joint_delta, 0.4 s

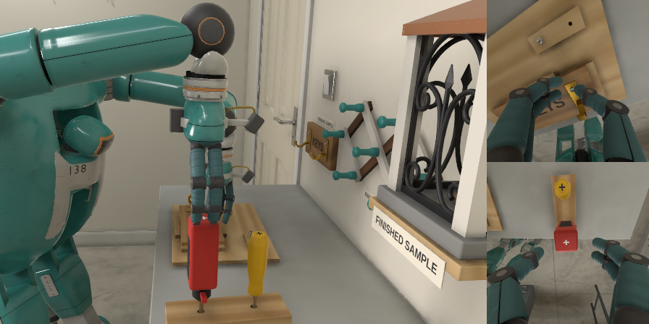R joints 96 65 -65 71 -85 103 -89, 553 -327 253, -1 -2 -100, 47 -88 1, 74, tips 0 -46 146, 12 45 146, -12 45 147. L joints 88 37 -73 93 -97 88 -22, 462 47 70, 0 3 -100, -10 -99 -2, 18, tips 0 18 145, 12 -17 147, -12 -17 147. Torso joints 472. Base. Camera 758 -889 471, -24 94 -25, 96 26 4

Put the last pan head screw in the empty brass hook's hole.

R500501500501500500500501t500500500i500500500m500500500 L502498502370507488372501t500499500i500500500m500500500 B500500500
